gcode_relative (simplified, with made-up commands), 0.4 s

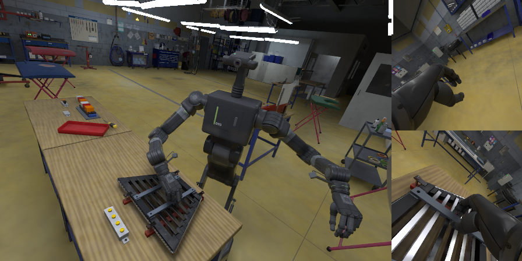R 443 -70 911, 2 12 -99, 26 96 12, 17, tips 14 34 125, 22 67 127, 3 65 126, -10 40 66, -22 39 59. L 332 565 1043, 36 9 -93, -90 -24 -37, 23, tips 16 -28 125, 24 -65 126, 6 -65 125, -10 -40 66, -22 -39 60. Base. Camera 1014 218 1587, -84 -35 -43, -44 88 15

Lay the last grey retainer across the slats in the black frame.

T1 G91 G1 X0.0 Y0.0 Z0.0 A0.0 B0.0 C0.0 S19.9
T1 M100 (thumb) 0.7 -9.0 2.0
T1 M100 (index) 0.1 4.1 1.0
T1 M100 (middle) -0.5 6.0 1.8
T2 G91 G1 X0.0 Y0.0 Z0.0 A0.0 B0.0 C0.0 S22.7
